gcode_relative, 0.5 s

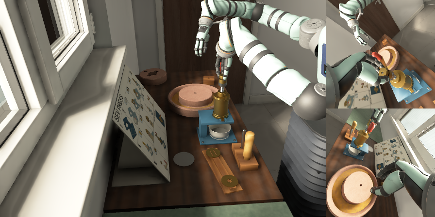R 553 -292 251, 0 0 -100, 57 82 0, 35, tips 13 16 105, 17 63 106, 3 63 105. L 527 1 265, 0 1 -100, -7 100 1, 20, tips 14 -23 105, 18 -56 105, 3 -54 105. Base. Camera 745 856 661, 0 -86 -52, -100 3 -5

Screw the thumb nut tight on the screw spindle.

T1 G91 G1 X0.2 Y-0.3 Z-0.2
T2 G91 G1 X1.3 Y0.6 Z0.5 A-0.2 B0.1 C-38.6 S3.7
T2 M100 (thumb) 0.0 0.4 -0.1
T2 M100 (index) -0.5 2.0 -1.4
